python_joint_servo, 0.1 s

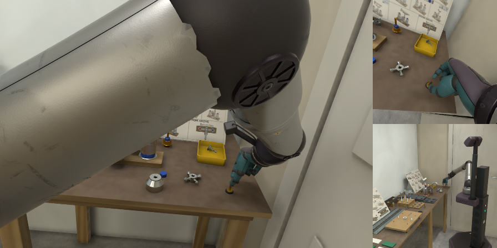R joints 62 57 37 74 12 37 -51, 601 -295 50, 2 26 -96, 100 5 4, 11, tips 15 29 124, 16 65 126, 7 44 74, -10 40 66, -21 39 60. Torso joints 604. Base. Camera 35 -284 407, 90 23 -36, 29 -95 12
arm.servo_j([1.090, 0.990, 0.651, 1.284, 0.203, 0.653, -0.894])
arm.gripper.move(0.011)
arm.move_thumb(0.015, 0.029, 0.124)
arm.move_index(0.016, 0.065, 0.126)
arm.move_middle(0.007, 0.044, 0.074)
arm.move_ring(-0.010, 0.040, 0.066)
arm.move_little(-0.021, 0.039, 0.060)
torso.move(0.604)
base.move(0.000, 0.000, 0.000)

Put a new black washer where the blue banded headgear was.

arm.servo_j([1.087, 1.010, 0.650, 1.285, 0.201, 0.634, -0.904])
arm.gripper.move(0.007)
arm.move_thumb(0.015, 0.031, 0.124)
arm.move_index(0.016, 0.063, 0.126)
arm.move_middle(0.006, 0.044, 0.074)
arm.move_ring(-0.010, 0.039, 0.066)
arm.move_little(-0.021, 0.040, 0.060)
